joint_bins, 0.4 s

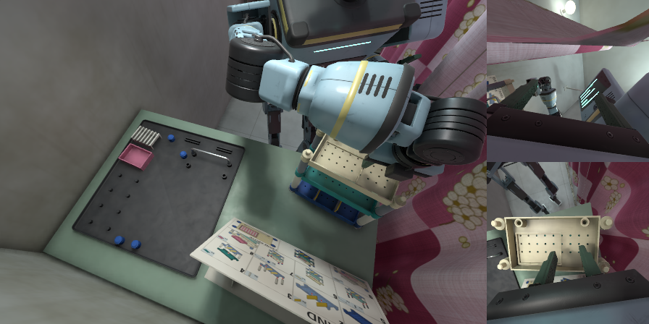R joints 142 14 -106 69 -48 94 85, 521 -58 274, -21 12 -97, 54 84 -1, 42. L joints -24 4 3 143 -12 52 105, 253 223 223, 55 -24 80, -81 9 58, 110. Torso joints 429. Base. Camera 682 -383 741, -45 6 -89, 20 98 -3

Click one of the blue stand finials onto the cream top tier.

144 180 127 199 122 132 96 98 128 128 128 127 128 128 128 255 129 128 128 128
